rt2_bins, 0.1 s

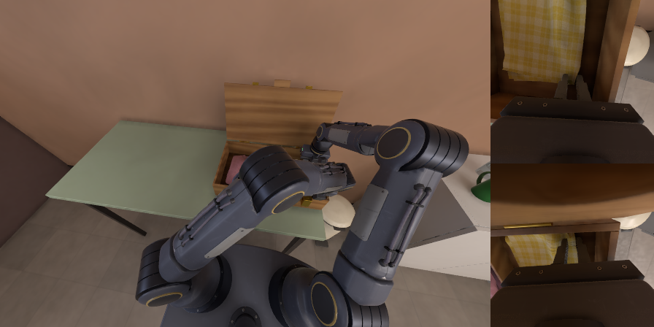R 565 -203 31, 9 9 -99, 1 -100 -9, 16. L 415 -202 32, 28 10 -96, 2 -100 -9, 16. Base. Camera 47 10 651, 61 10 -79, 15 -99 0

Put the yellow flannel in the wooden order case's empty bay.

0 127 128 128 128 128 128 217 128 128 128 128 128 128 218 128 128 128
